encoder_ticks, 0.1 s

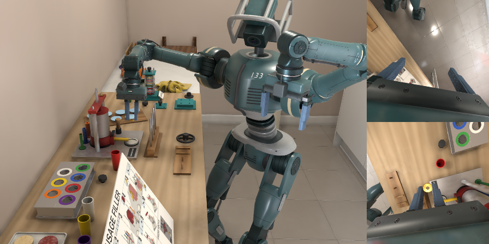R joints 111 64 -101 108 -80 82 4, 460 -276 207, 17 14 -98, 65 -76 0, 22. L joints -21 129 43 92 -52 102 -152, 401 339 388, 0 0 -100, 0 100 0, 110. Torso joints 409. Base. Camera 1263 798 826, -64 -63 -43, -70 71 1
3306,2774,898,3279,1137,2977,2089,22,1809,3515,2542,3098,1452,3213,322,110,409,0,0,2048

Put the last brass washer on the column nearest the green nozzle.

3306,2776,898,3281,1137,2977,2089,0,1810,3515,2542,3100,1453,3213,323,110,409,32,26,2034
